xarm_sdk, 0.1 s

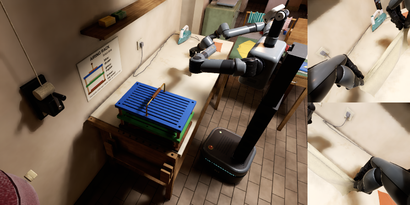R 550 -296 1021, 1 0 -100, 100 9 1, 0, tips 16 37 124, 24 50 125, 6 49 125, -13 48 121. L 546 -47 1019, -1 0 -100, -97 25 1, 0, tips 17 -38 125, 24 -50 125, 6 -48 125, -14 -43 56. Base. Camera -61 1322 1885, 44 -58 -69, -79 -61 0
right.set_servo_cartesian([550.3, -295.7, 1020.6, 179.7, -0.2, 95.2])
right.set_gripper_position(0)
right.move_thumb(16.4, 36.7, 124.0)
right.move_index(23.7, 50.3, 124.9)
right.move_middle(5.6, 48.9, 125.0)
right.move_ring(-12.6, 47.9, 121.1)
left.set_servo_cartesian([545.6, -47.1, 1019.4, 179.6, -0.2, -104.7])
left.set_gripper_position(0)
left.move_thumb(16.6, -37.7, 124.8)
left.move_index(23.7, -50.2, 124.8)
left.move_middle(5.6, -47.7, 124.8)
left.move_ring(-13.6, -42.7, 56.2)
base.move(0.0, 0.0, 0.0)

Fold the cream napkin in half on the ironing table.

right.set_servo_cartesian([550.2, -296.0, 1020.4, 179.7, -0.1, 95.2])
right.move_thumb(20.8, 67.9, 110.2)
right.move_index(21.8, 31.8, 116.0)
right.move_middle(5.6, 39.0, 119.7)
right.move_ring(-13.1, 48.3, 121.1)
left.set_servo_cartesian([545.4, -46.8, 1019.1, 179.6, -0.2, -104.8])
left.set_gripper_position(4)
left.move_thumb(20.7, -71.5, 109.8)
left.move_index(22.8, -33.5, 117.9)
left.move_middle(5.6, -33.6, 116.1)
left.move_ring(-13.4, -42.4, 56.3)
base.move(0.1, 0.0, 0.0)
